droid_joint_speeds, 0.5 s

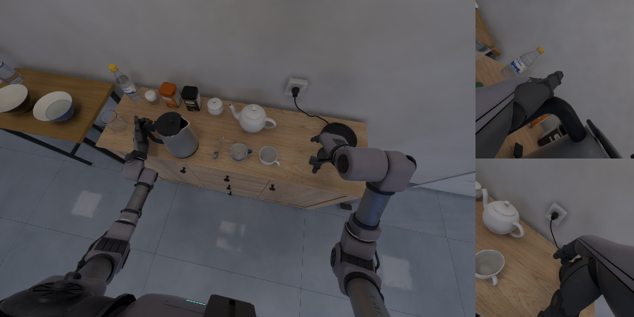R joints 20 18 122 -163 103 -171, 496 -209 255, 0 0 -100, 100 0 0, 96, tips 15 -12 123, 26 105 124, 5 106 125, -16 106 122, -40 102 103. L joints -2 25 71 6 26 110, 551 448 153, 79 -61 8, -61 -79 -4, 0, tips 64 -96 80, 24 -80 105, 5 -84 111, -14 -78 106, -33 -69 92. Torso joints 514. Base. Camera 215 11 801, 36 7 -93, 20 -98 0

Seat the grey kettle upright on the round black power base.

[0.00, 0.00, 0.00, 0.00, 0.00, 0.00, 0.00, 0.000, 0.000, 0.000, 0.000, 0.000, 0.000, 0.000, 0.000, 0.000, 0.000, 0.000, 0.000, 0.000, 0.000, 0.000, -0.09, -0.01, 0.16, 0.11, -0.07, -0.12, 1.00, 0.000, 0.000, 0.000, 0.000, 0.000, 0.000, 0.000, 0.000, 0.000, 0.000, 0.000, 0.000, 0.000, 0.000, 0.000, 0.000, 0.000, 0.000, 0.000]
